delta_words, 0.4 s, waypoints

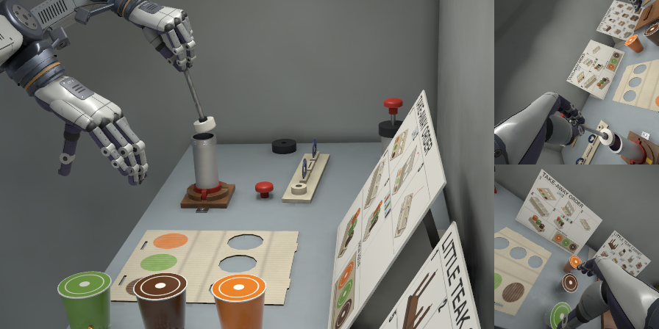R -227 364 999, 0 100 0, 96 0 -28, 96, tips 15 -12 123, 21 106 124, 4 106 125, -13 107 122, -28 104 102. L -150 325 1468, 39 92 1, -72 30 63, 1, tips 15 -40 125, 24 -55 126, 6 -56 125, -10 -42 58, -22 -40 54. Base. Camera 614, -2 35 94, 100 7 0

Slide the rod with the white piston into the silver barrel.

R right 0 L left 2 down 2 tipright 1 close 1t500494498i499503499m500504498r500500500l500500500 B500500500
